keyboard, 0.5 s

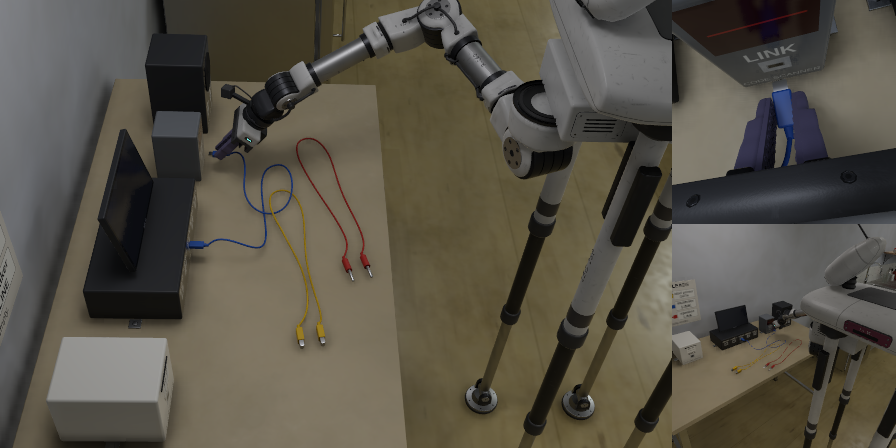R -206 1246 1433, -63 77 -1, -1 0 100, 15. Base. Camera 1304, 3 72 70, 100 -4 0

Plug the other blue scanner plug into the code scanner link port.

> a10 f1 s1 x14
